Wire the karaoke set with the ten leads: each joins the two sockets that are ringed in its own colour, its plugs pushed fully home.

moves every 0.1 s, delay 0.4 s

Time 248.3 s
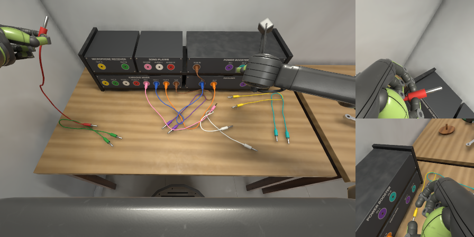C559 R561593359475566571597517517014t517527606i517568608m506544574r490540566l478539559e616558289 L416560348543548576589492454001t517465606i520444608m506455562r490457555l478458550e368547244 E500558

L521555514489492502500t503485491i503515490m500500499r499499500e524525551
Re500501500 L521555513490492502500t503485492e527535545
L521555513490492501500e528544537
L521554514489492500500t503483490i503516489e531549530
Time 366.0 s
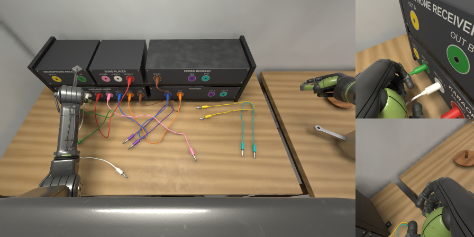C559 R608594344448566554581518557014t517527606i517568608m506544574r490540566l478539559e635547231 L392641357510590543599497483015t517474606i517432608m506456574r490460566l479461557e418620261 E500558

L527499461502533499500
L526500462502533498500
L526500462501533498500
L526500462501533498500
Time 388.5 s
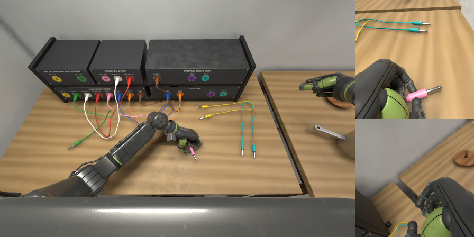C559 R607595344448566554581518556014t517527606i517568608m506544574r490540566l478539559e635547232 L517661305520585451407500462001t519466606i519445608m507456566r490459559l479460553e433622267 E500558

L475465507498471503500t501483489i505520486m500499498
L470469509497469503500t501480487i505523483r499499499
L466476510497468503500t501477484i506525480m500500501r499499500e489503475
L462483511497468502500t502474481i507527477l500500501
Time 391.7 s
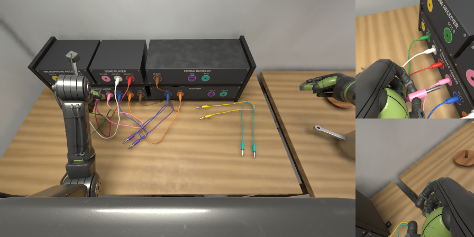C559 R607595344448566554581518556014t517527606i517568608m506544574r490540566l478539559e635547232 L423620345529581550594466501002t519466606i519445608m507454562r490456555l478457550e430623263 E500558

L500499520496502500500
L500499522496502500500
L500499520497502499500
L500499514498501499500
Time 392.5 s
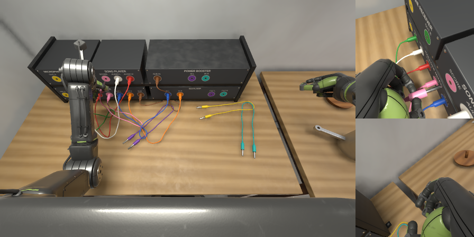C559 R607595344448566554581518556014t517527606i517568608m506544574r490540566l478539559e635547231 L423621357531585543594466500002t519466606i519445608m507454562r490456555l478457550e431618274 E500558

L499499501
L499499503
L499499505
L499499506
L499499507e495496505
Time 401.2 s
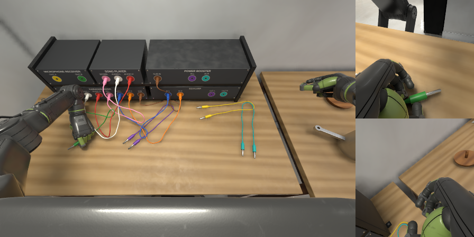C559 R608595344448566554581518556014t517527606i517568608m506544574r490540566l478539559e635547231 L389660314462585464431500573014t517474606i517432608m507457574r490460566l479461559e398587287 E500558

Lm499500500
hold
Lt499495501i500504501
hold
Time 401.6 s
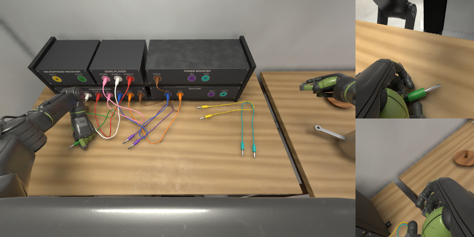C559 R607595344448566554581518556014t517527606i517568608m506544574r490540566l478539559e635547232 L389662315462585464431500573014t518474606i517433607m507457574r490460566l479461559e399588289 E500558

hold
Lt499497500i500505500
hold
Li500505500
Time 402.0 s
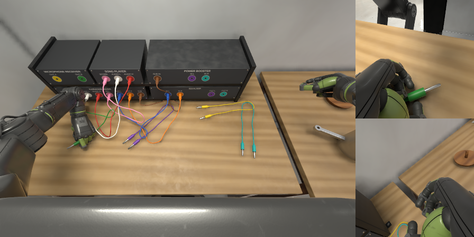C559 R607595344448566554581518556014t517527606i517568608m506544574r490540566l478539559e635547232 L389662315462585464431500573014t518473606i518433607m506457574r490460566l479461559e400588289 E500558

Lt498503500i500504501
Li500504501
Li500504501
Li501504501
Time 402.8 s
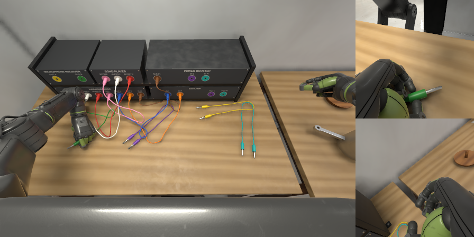C558 R607595345448566554581518556014t517527606i517568608m506544574r490540566l478539559e635547232 L389662315462585464431501573007t518471606i518441607m506457574r490460566l479461559e399589289 E500558

Li500500501
Lt499498500i500502499m501500499r500500499l500500499
Lt500496499i501503498m501500497r500500497l500500497
hold
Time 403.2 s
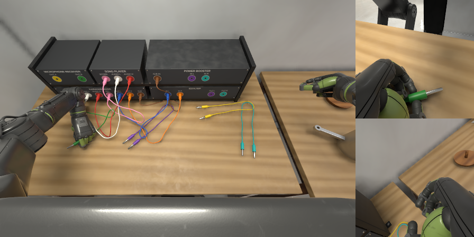C558 R607595345448566554581518556014t517527606i517568608m506544574r490540566l478539559e635547232 L389662315462585464431501573005t518471606i519444607m506457574r490460566l479461559e399589289 E500558

Lm500500497r500500497
Lt499498500i500504499m500500497r500500497l501499498
hold
Lt499495498i500507497m500500497r500500497l500499498
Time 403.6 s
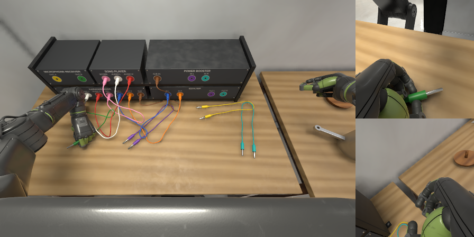C559 R607595344448566554581518556014t517527606i517568608m506544574r490540566l478539559e635547232 L389662315462585464431500573004t518470605i519445607m506457573r490460565l479461558e399588289 E500558

L499501499t501485493i503515491r500499498
L500498499t503475485i506524482m500499498l500500498
L500491499t503472479i507527476m500499498r500499498l500499498
L500481500t503472480i507528476m500500497r500499498
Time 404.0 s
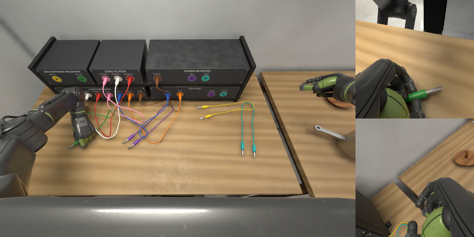C559 R607595344448566554581518556014t517527606i517568608m506544574r490540566l478539559e635547232 L389662315462585464431500573002t519468606i519445607m507457569r490460561l479460555e400588289 E500558

L501467501t502475483i506525480m500500497r500499497l500499498e482481496
L502456502t501480487i505523484m500500497l500499498e478470497
L502448502500499499500t500484490i504520487m500500497r500499498e478463499
L503447502500496499500t501482488i505521485m500499498r500499498e482462501
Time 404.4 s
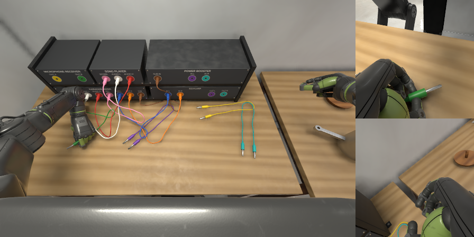C559 R608595344448566554581518556014t517527606i517568608m506544574r490540566l478539559e635547231 L389660314462585464432500573001t519466606i519445608m507456567r490459559l478459553e398588287 E500558

L502455502500489500500t501479486i505524482e487467500
L501467502500482500500t502476483i506526479m500499500e491477498
L500478502500475501500t503474480i507528475r499500500e492486494
L499486501500470501500t502477483i506526479r499499500e491493490
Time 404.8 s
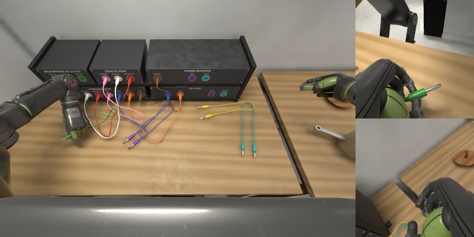C559 R608595344448566554581518556014t517527606i517568608m506544574r490540566l478539559e635547231 L390646316462585464432500573000t519465606i519445608m507456563r490458556l478458551e389576286 E500558

L498490501500468501500t501481487i505523483m500499499r499499499l500500499e490496486
L498490500501468501500t500485491i504520487e487496483
L499490500501468501500t500487492i504518489e486496478
L500489500500468501500m500500501e485494476
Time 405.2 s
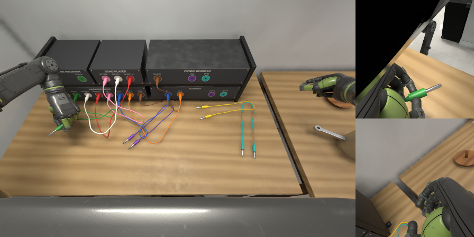C559 R608595344448566554581518556014t517527606i517568608m506544574r490540566l478539559e635547231 L391628317472585456415499553001t519465606i519445608m507455562r490457555l478458550e384565284 E500558

L500491500500469501500i504518488r500500501l501500501
L501492500500469501500t501485490i505519486m500501501
L504494500500468501500t501486492i504518488
L506497499500468501500t501483489i505520485
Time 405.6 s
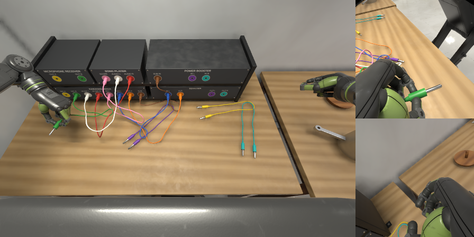C559 R608595344448566554581518556014t517527606i517568608m506544574r490540566l478539559e635547231 L392624317494585448400497507001t519466607i519445609m507454561r489456554l478458550e379563277 E500558

L505498501500468501500t501480487i505523483
L504498502499468501500t502477484i506525479
L502498504499468501500t503474482i507527477
L501498507499468501500t503472479i507528474
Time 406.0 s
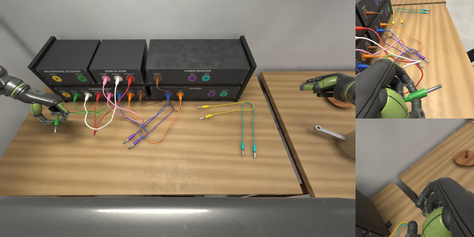C559 R608594344448566554581518556014t517527606i517568608m506544574r490540566l478539559e635547231 L394620318517585450408495460001t519466606i519445609m507455562r490457555l478458550e373560264 E500558

L500499508499468501500t504471477i508529472
L499499508499468501500t503472479i508529473
L499499508499468501500
L500499508499468500500t502476483i507527477
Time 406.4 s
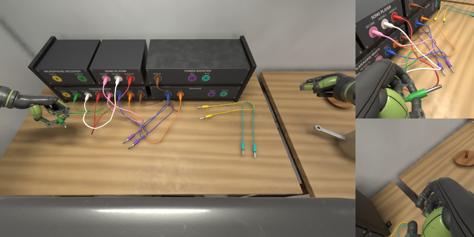C559 R608594344448566554581518556014t517527606i517568608m506544574r490540566l478539559e635547232 L396620319537585463438492422001t519466606i519445608m507455562r490456555l478458551e368555250 E500558

L500499507499469500500t501480487i506524481m500499498r500499498l500500499
L499499507499471500500t500484490i505521485
L500498507499474500500t500488493i504518488m500499499r500500499
L501499506499477500500m500500501
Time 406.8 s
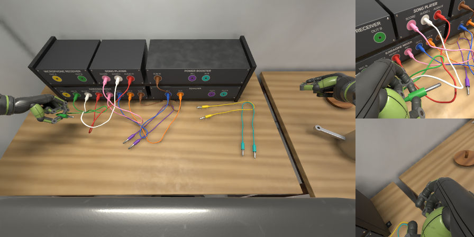C559 R608594344448566554581518556014t517527606i517568608m506544574r490540566l478539559e635547232 L397620323548585479476490404000t519465606i519444608m507455562r490456555l478458551e367550239 E500558

L500499506499478499500
L500499506499478499500
L500499505499478500500
L500499506499477500500t500486492m500501501r500500501l501501501
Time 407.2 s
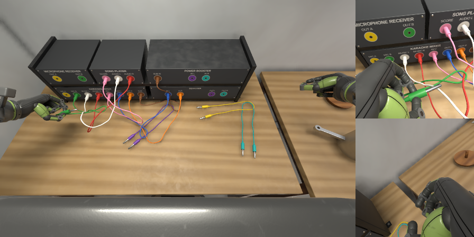C558 R608594345448566554581518556014t517527606i517568608m506544574r490540566l478539559e635547232 L397620328552585502524488404001t519466607i519445608m507454560r490456554l478458550e367546234 E500558

L500499507499474499500
L500499508499470499500t500485491i504519487
L500498509499468499500
L501498509499468499500t501482489i505521484
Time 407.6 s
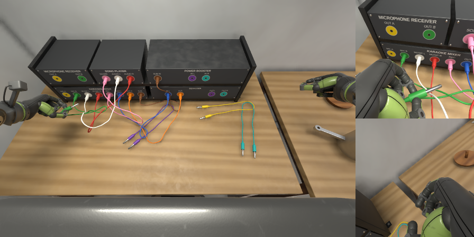C559 R608594344448566554581518556014t517527606i517568608m506544574r490540566l478539559e635547232 L397620331549585518554487417002t519466607i519445608m507454562r490456554l478458550e367545234 E500558

L501499509499468499500t502478486i506524481
L501500509499468499500t502476484i506526478
L501501512499473499500t503473481i507528475e507517535
L500503514499480499500t503471478i508529472e508514531
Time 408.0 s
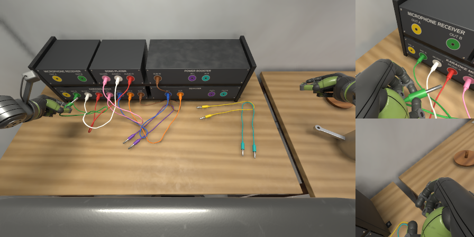C558 R608594345448566554581518556014t517527606i517568608m506544574r490540566l478539559e635547232 L397620334540585533580485442001t519466606i519445608m507455562r490457555l478458550e367550240 E500558

L500502514500487499500t503473481i507528475e507510523
L500503510t502477485i506526479m500499498r500499499l500499499e506506516
L500501506500499500500t501481488i505523482r500499498
Lt500485491i504520486
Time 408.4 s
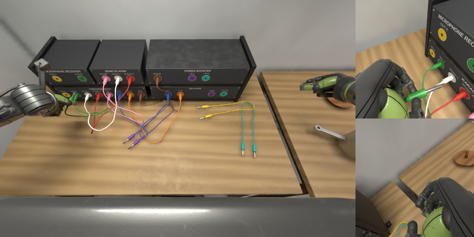C559 R608594344448566554581518556014t517527606i517568608m506544574r490540566l478539559e635547232 L396620340520585548598483489001t519466606i519445608m507455562r490457555l478458550e369558253 E500558

Lt500487492i504518487r499500500
hold
Lm500500501r500500501l500500501
hold
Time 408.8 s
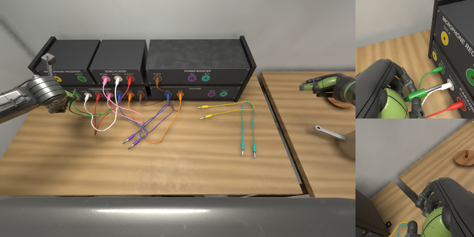C559 R608595344448566554581518556014t517527606i517568608m506544574r490540566l478539559e635547232 L396621345515585550598482500001t519466606i519445608m507454561r490456555l478458550e371561260 E500558

L500499502499500500500
L500499506498500500500
L500499514497500500500
L501498520496500500500
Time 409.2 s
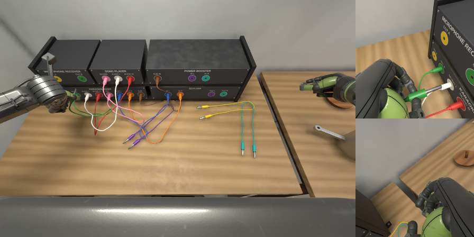C559 R608595344448566554581518556014t517527606i517568608m506544574r490540566l478539559e635547232 L396621345515585550598482500002t518466607i519445608m507454561r489456555l478457550e371561260 E500558

L501498522495500500500
L500498522496500500500
L500498516498500500500
L500498509499500500500
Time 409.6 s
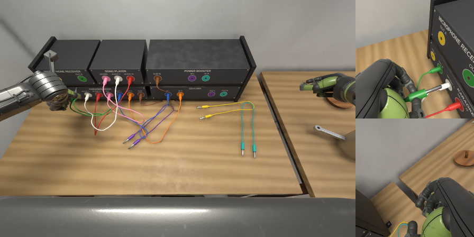C559 R608594344448566554581518556014t517527606i517568608m506544574r490540566l478539559e635547232 L396621349515587548598482501002t518466607i519445608m507454561r490456555l477457550e373562263 E500558

L499499503
hold
L500499499
hold
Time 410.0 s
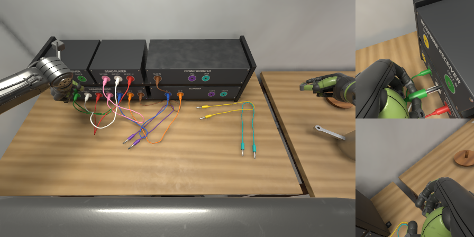C559 R608595344448566554581518556014t517527606i517568608m506544574r490540566l478539559e635547231 L397621357515589543598482502002t518466607i519445608m507454561r490456555l477457550e376564271 E500558

hold
L500499500
L500499502
L500499504
L500499506
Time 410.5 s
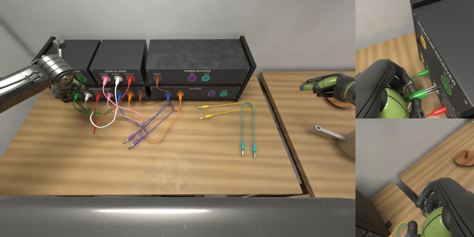C559 R608595344448566554581518556014t517527606i517568608m506544574r490540566l478539559e635547231 L397621358515589542598482502002t518466607i519445608m507454561r490456555l477457550e377564273 E500558

L500499508
L500499509
L500499509
L501498510
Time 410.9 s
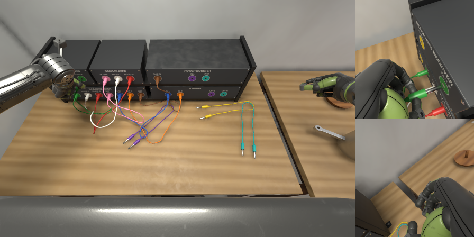C559 R608595344448566554581518556014t517527606i517568608m506544574r490540566l478539559e635547231 L397621360515590542598482502002t518466607i519445608m507454561r490456555l477457550e377565273 E500558

L501498512500500500500t502484491i505520485m500501501
L501499513t503480488i506523482l501501501
L501498511t503477486i506525479
L502498511t505475483i507527476
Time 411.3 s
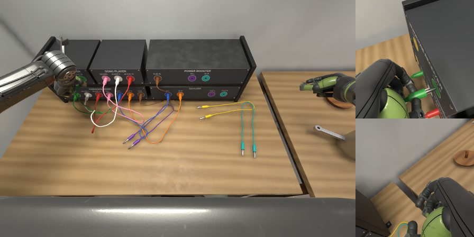C559 R608595344448566554581518556014t517527606i517568608m506544574r490540566l478539559e635547232 L397621363515590541598482502002t518466606i519445608m507454561r490456555l477457550e379566276 E500558

L502498511t506472481i508528473r500501500
Lt506471478i508529474
hold
L501498509
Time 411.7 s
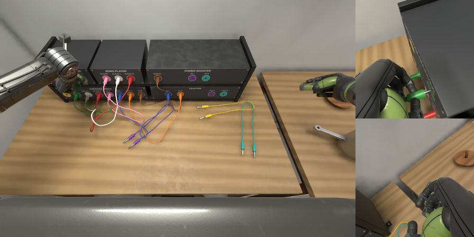C558 R608594345448566554581518556014t517527606i517568608m506544574r490540566l478539559e635547233 L397621367515590541598483503001t516466606i519445608m507455562r490456555l478458551e381566280 E500558

hold
L501498509501501503500
L502498509501501507500
L503499510500500511500
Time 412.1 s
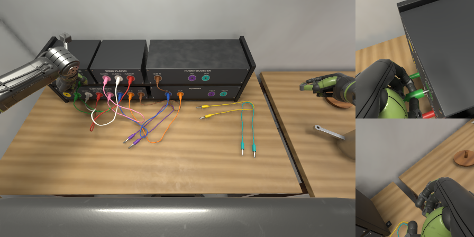C558 R608594345448566554581518556014t517527606i517568608m506544574r490540566l478539559e635547233 L397621368515590541598483503000t515464605i519444608m507455562r490457556l478458551e382567281 E500558

L503499511500501513500e511500515
L503498511501501506500
L502498511501501495500
L501499510500501485500
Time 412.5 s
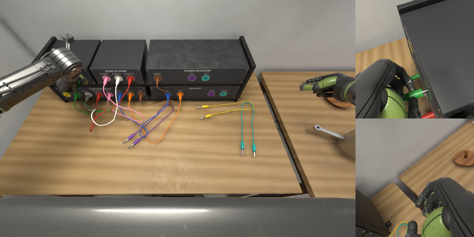C558 R608594345448566554581518556014t517527606i517568608m506544574r490540566l478539559e635547233 L397621368512590541599486503000t514463605i518443608m507455562r490457556l478458551e382567282 E500558

L500498507501501478500
L500497506501501479500
L500496506501501485500
L501497506501501496500
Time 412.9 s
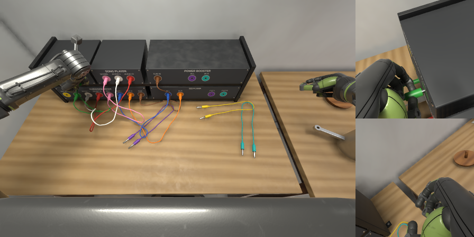C558 R608595345448566554581518556014t517527606i517568608m506544574r490540566l478539559e635547232 L397621369503591541600495503000t514462604i518442608m507455562r490457556l478458551e384567284 E500558

L502498505500501507500
L502497505500501511500
L502497505501501510500
L502498505501501507500
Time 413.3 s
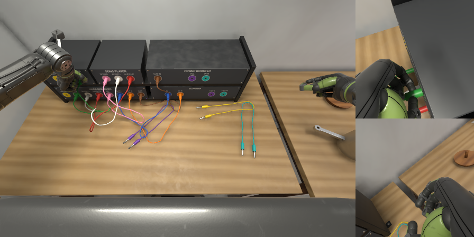C558 R608594345448566554581518556014t517527606i517568608m506544574r490540566l478539559e635547232 L398621370528587542595468503000t514462604i518442608m507455562r490457556l478458551e381566280 E500558

hold
hold
L501497506
L501497508
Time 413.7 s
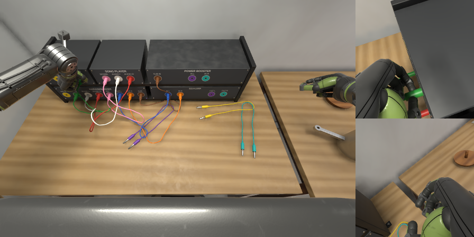C558 R608595345448566554581518556014t517527606i517568608m506544574r490540566l478539559e635547232 L398621370517589541598480503000t515462604i518442608m507455562r490457556l478458551e382567281 E500558

L501498510
L501498512
L501498512t507475481
L501498512
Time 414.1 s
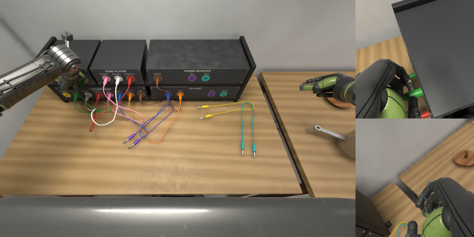C558 R608594345448566554581518556014t517527606i517568608m506544574r490540566l478539559e635547232 L398621370515590541598482503000t515462604i518442608m507455562r490457556l478458551e383567282 E500558

hold
hold
hold
hold
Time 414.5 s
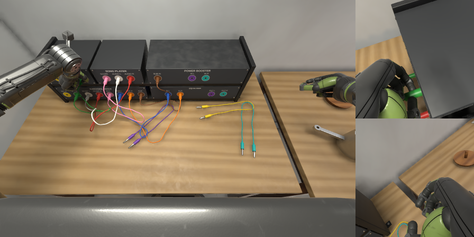C558 R608594345448566554581518556014t517527606i517568608m506544574r490540566l478539559e635547233 L398621371515590541598483503000t514462604i518442608m507455562r490457556l478458551e383567284 E500558

Re501503498
Le502497504
Re500507498 Le502496504
hold
R499500503e500507498 Le502499503
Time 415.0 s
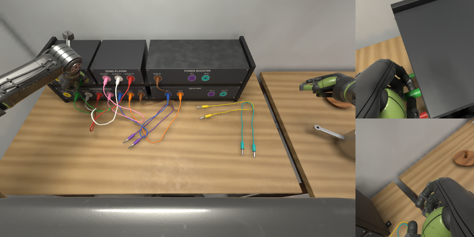C558 R608594345448566554581518556014t517527606i517568608m506544574r490540566l478539559e635547233 L398621371515590541598483503000t512462603i518441608m507455562r490457556l478458551e384567284 E500558

Re499506498
R498500503 Lt508478486i507529478
R494506503499497499500 L500498506500501500500t504490495i503514493
R487512505499492498500 L500499500500500500500t500501500i500500501
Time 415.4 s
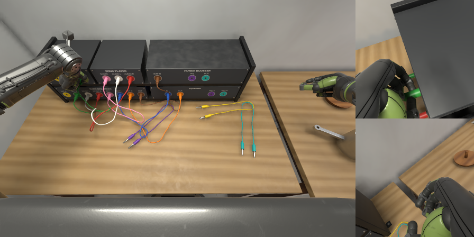C558 R608594345448566554581517556014t517527606i517568608m506544574r490540566l478539559e635549233 L398621371514590541598483504000t512462603i518441608m507455562r490457556l478458551e384567284 E500558

R475522507499486497500 L501500499t500503500i500498500
R462531507499479496500 L501501499t499505501i499496499
R454533506499475494500 Lt501511502i499492498m500501504r500501504l500500502
R449532505500474493500 Lt503510503i499491498m500501506l500501503
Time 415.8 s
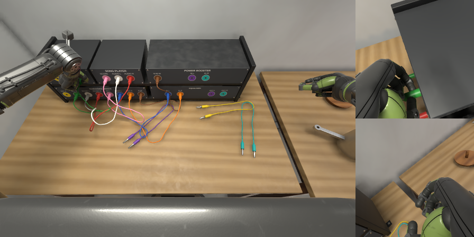C558 R607595345447566553580517558014t517527606i517568608m506544574r490540566l478539559e635551233 L397621371514590541598483504000t512462604i518442608m507455562r490457556l478458551e383566284 E500558

R446530504501474494500e496504542 L499497497t504506501i499494499m500499507r500502507l501503504
R445530503501474494500e493501545 L499496496t504501501i500499500m500500508l501502505
R446529505501473493500e488503549 L499492494m499500507r500500504l500500503
R448532506502474493500e483507551 L499487492r500500502l500500503
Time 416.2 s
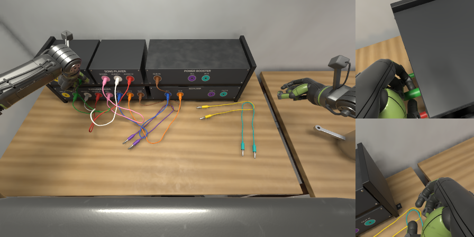C559 R591608346439571535561514578014t517527606i517568608m506544574r490540566l478539559e635551241 L398621370514590541598483504007t512468604i518437608m507455563r490457556l478459551e383566281 E500558

R454538507503474494500 L507481489503503500500i500501500r500500502
R461545508503473495500 L518477487506508500500l501501502
R469548512504475495500 L533476487509513499500r500500502
R477546515505477495500e444496566 L545476489512517498500r500501501
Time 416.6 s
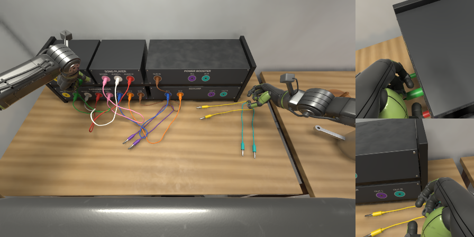C559 R567622347437577510526508596014t517527606i517568608m506544574r490540566l478539559e632553261 L398619368514590541598483504015t516474606i517432607m507456572r490459563l478461557e382565281 E500558

R483537511503481496500e453506546 L552476489513519497500
R488524506502487497500 L554476489514520496500
R494513501501494499500 L553475488514520495500
R498504499501498500500 L550477489512519495500e499499498
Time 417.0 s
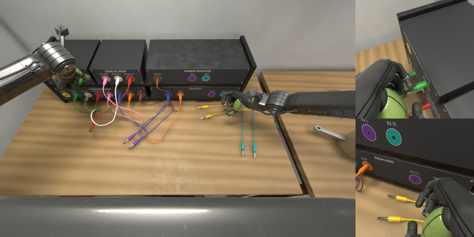C559 R549642351444582490487503599014t517527606i517568608m506544574r490540566l478539559e617552288 L406610364520586547598482491014t517473606i517432607m506456574r490459565l479461559e378563275 E500558

L539483492509514495500e500498501
L526489495506509496500
L513494497503505498500
hold
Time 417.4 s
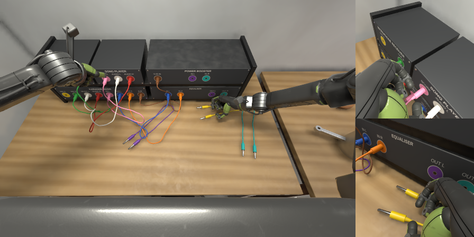C559 R544654354450585482466501594014t517527606i517568608m506544574r490540566l478539559e603555301 L430600359539574555590482460014t517473606i517432607m506456574r490460566l479461559e377563272 E500558

L500498499
hold
hold
hold
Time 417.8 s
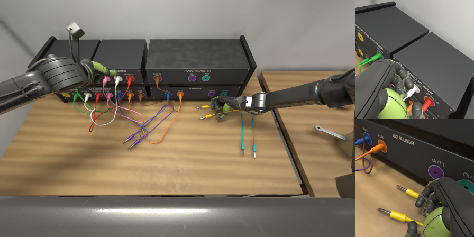C559 R544654354450585482466500594014t517527606i517568608m506544574r490540566l478539559e603555301 L442594358551566555581483445014t517473606i517432607m506456574r490460566l479461559e377562272 E500558

R501499498
hold
R501499499
hold
hold
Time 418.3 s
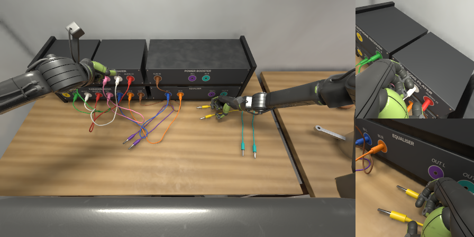C559 R544654354450585482466500594014t517527606i517568608m506544574r490540566l478539559e603555301 L442594357551566554581483444014t517473606i517432607m506456574r490460566l479461559e377562272 E500558

R496501497
R492503494
R488506492500501500500
R486509492
R490511494
